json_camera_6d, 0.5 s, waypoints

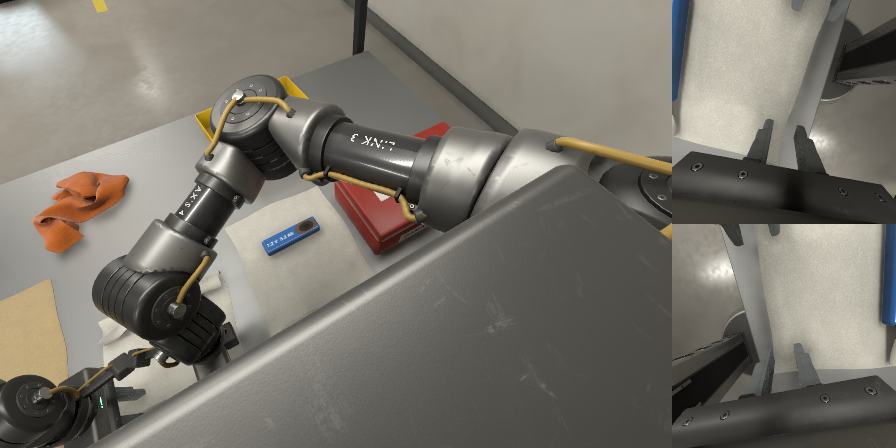R -214 248 560, -11 57 82, -51 -73 44, 28. L -339 313 525, 14 44 89, 52 73 -45, 30. Base. Head -31 61. Camera 642, 0 -48 -87
{"right": {"position": [-0.214, 0.248, 0.560], "rotation": [-0.851, 0.372, -0.371, -0.514, -0.734, 0.444], "gripper": 0.028}, "left": {"position": [-0.339, 0.313, 0.525], "rotation": [0.845, -0.519, 0.128, 0.517, 0.730, -0.447], "gripper": 0.030}, "base": [0.000, 0.000, 0.000], "head": [-0.543, 1.065]}

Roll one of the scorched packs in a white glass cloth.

{"right": {"position": [-0.219, 0.268, 0.570], "rotation": [-0.885, 0.315, -0.342, -0.441, -0.803, 0.402], "gripper": 0.028}, "left": {"position": [-0.349, 0.320, 0.542], "rotation": [0.881, -0.462, 0.098, 0.460, 0.792, -0.401], "gripper": 0.027}, "base": [0.000, 0.000, 0.000], "head": [-0.543, 1.065]}
